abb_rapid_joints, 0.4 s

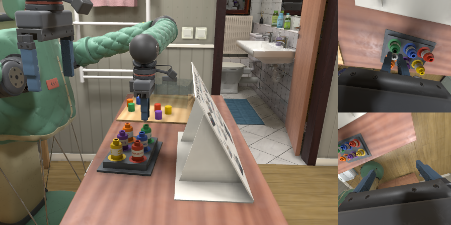R joints 11 114 6 99 116 -102 11, 557 -684 318, 0 0 -100, 0 -100 0, 110. L joints 108 -2 -93 88 107 -86 94, 638 -322 118, 0 0 -100, 8 -100 0, 16. Torso joints 468. Camera 882 -1206 453, -18 93 -34, 98 19 1
T_ROB_R: MoveAbsJ [10.6,113.5,6.3,99.1,116.0,-102.2,11.0], vmax, fine, tool0;
T_ROB_R: g_MoveTo 110.0;
T_ROB_L: MoveAbsJ [107.7,-2.4,-93.4,87.6,107.4,-86.4,93.5], vmax, fine, tool0;
T_ROB_L: g_MoveTo 16.5;
Set_torso [468.2];

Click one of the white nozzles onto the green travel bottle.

T_ROB_L: MoveAbsJ [107.1,-2.4,-93.9,87.5,106.8,-86.0,93.9], vmax, fine, tool0;
T_ROB_L: g_MoveTo 0.0;
